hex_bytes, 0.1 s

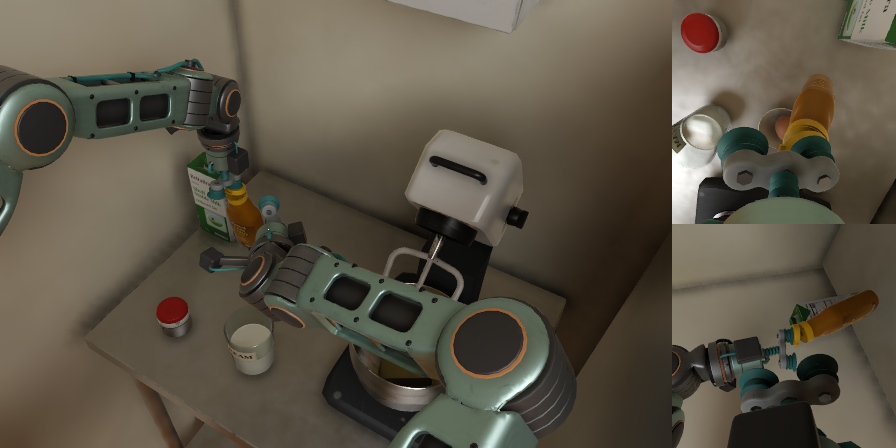R -91 631 616, -10 32 94, 24 93 -29, 40. L -191 696 753, -2 100 -3, 53 3 84, 0. Camera 967, 1 72 69, 100 -1 0

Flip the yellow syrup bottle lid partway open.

8008008008008008000008498068767F580A89CFFF
